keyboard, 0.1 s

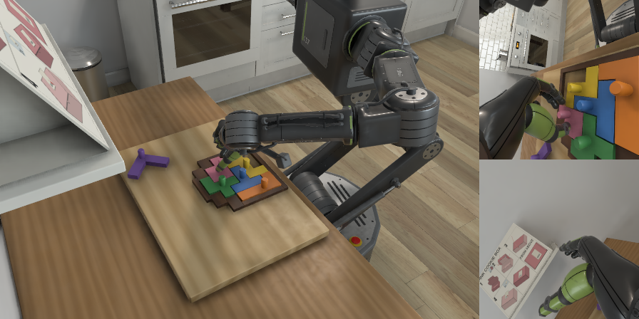R -107 308 955, -29 -6 -95, -96 4 29, 96, tips 15 -12 123, 21 106 124, 4 106 125, -13 107 122, -28 104 102. L -28 663 757, -43 89 13, -29 0 -96, 32, tips 15 -23 125, 24 -70 125, 6 -70 126, -10 -39 65, -21 -39 59. Camera 719, 1 66 75, 100 -1 0

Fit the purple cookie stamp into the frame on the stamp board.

L> r2
